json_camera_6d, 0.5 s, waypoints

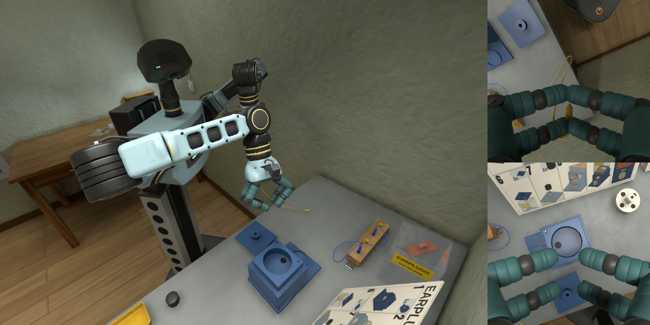R 66 117 549, 22 96 17, -94 25 -25, 16, tips 19 -16 109, 19 16 109, -19 16 109, -19 -16 109. L 38 -80 775, 15 81 56, -23 -52 82, 0, tips 19 4 110, 19 -7 111, -19 -6 111, -19 6 111. Base. Camera 697, -8 -83 -55
{"right": {"position": [0.066, 0.117, 0.549], "rotation": [0.281, 0.105, -0.954, -0.935, 0.253, -0.248], "gripper": 0.016, "thumb": [0.019, -0.016, 0.109], "index": [0.019, 0.016, 0.109], "middle": [-0.019, 0.016, 0.109], "ring": [-0.019, -0.016, 0.109]}, "left": {"position": [0.038, -0.080, 0.775], "rotation": [-0.961, 0.252, -0.115, -0.235, -0.523, 0.819], "gripper": 0.000, "thumb": [0.019, 0.004, 0.110], "index": [0.019, -0.007, 0.111], "middle": [-0.019, -0.006, 0.111], "ring": [-0.019, 0.006, 0.111]}, "base": [0.000, 0.000, 0.000]}

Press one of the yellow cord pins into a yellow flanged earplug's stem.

{"right": {"position": [0.066, 0.116, 0.548], "rotation": [0.281, 0.105, -0.954, -0.935, 0.253, -0.248], "gripper": 0.016, "thumb": [0.019, -0.016, 0.109], "index": [0.019, 0.016, 0.109], "middle": [-0.019, 0.016, 0.109], "ring": [-0.019, -0.016, 0.109]}, "left": {"position": [0.038, -0.080, 0.775], "rotation": [-0.961, 0.252, -0.115, -0.235, -0.523, 0.819], "gripper": 0.000, "thumb": [0.019, -0.001, 0.107], "index": [0.019, 0.000, 0.106], "middle": [-0.019, 0.001, 0.106], "ring": [-0.019, -0.001, 0.106]}, "base": [0.010, 0.008, -0.094]}
